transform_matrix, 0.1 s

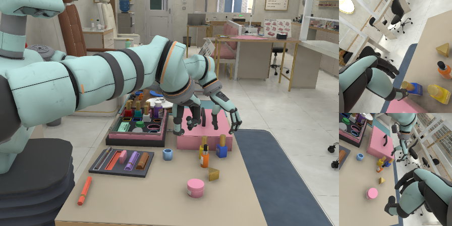R 499 -298 192, 0 0 -100, 76 65 0, 11, tips 14 23 90, 15 56 92, 5 37 62. L 680 -86 98, 0 0 -100, -72 70 0, 37, tips 13 -15 104, 17 -64 105, 3 -64 105. Base. Camera 331 -881 466, 20 91 -35, 98 -21 2
right matrix: -0.646 0.763 0.001 0.499 0.763 0.646 -0.002 -0.298 -0.003 -0.001 -1.000 0.192; gripper: 0.011; thumb: 0.014 0.023 0.090; index: 0.015 0.056 0.092; middle: 0.005 0.037 0.062
left matrix: -0.697 -0.717 -0.002 0.680 -0.717 0.697 0.002 -0.086 0.000 0.003 -1.000 0.098; gripper: 0.037; thumb: 0.013 -0.015 0.104; index: 0.017 -0.064 0.105; middle: 0.003 -0.064 0.105
base: 0.000 0.000 0.000

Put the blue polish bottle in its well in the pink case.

right matrix: -0.646 0.763 0.001 0.500 0.763 0.646 -0.002 -0.299 -0.002 0.000 -1.000 0.192; gripper: 0.010; thumb: 0.015 0.023 0.090
left matrix: -0.697 -0.717 -0.001 0.680 -0.717 0.697 0.002 -0.087 -0.001 0.002 -1.000 0.097; gripper: 0.033; thumb: 0.013 -0.018 0.104; index: 0.017 -0.061 0.105; middle: 0.003 -0.062 0.105
